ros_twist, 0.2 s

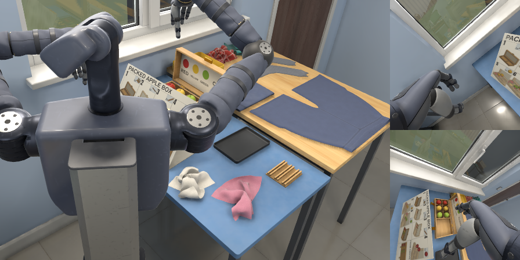R 566 -225 537, 0 0 -100, 100 0 0, 96, tips 15 -12 123, 21 106 124, 4 106 125, -13 107 122, -28 104 102. L 528 115 364, 0 0 -100, -86 -51 0, 36, tips 15 -21 124, 24 -72 125, 6 -72 125, -10 -40 66, -22 -39 60. Base. Camera -713 -60 1061, 78 -16 -60, -15 -99 7

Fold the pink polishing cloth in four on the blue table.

right_twist: {linear: {x: 0.000, y: 0.000, z: 0.000}, angular: {x: 0.00, y: 0.00, z: 0.00}}
right_gripper: {position: 0.096}
right_thumb: {thumb_x: 0.000, thumb_y: 0.000, thumb_z: 0.000}
right_index: {index_x: 0.000, index_y: 0.000, index_z: 0.000}
right_middle: {middle_x: 0.000, middle_y: 0.000, middle_z: 0.000}
right_ring: {ring_x: 0.000, ring_y: 0.000, ring_z: 0.000}
right_little: {little_x: 0.000, little_y: 0.000, little_z: 0.000}
left_twist: {linear: {x: 0.001, y: -0.004, z: 0.001}, angular: {x: 0.00, y: 0.00, z: 0.00}}
left_gripper: {position: 0.036}
left_thumb: {thumb_x: 0.000, thumb_y: 0.000, thumb_z: 0.000}
left_index: {index_x: 0.000, index_y: 0.000, index_z: 0.000}
left_middle: {middle_x: 0.000, middle_y: 0.000, middle_z: 0.000}
left_ring: {ring_x: 0.000, ring_y: 0.000, ring_z: 0.000}
left_little: {little_x: 0.000, little_y: 0.000, little_z: 0.000}
cmd_vel: {linear: {x: -0.013, y: 0.000}, angular: {z: -0.41}}
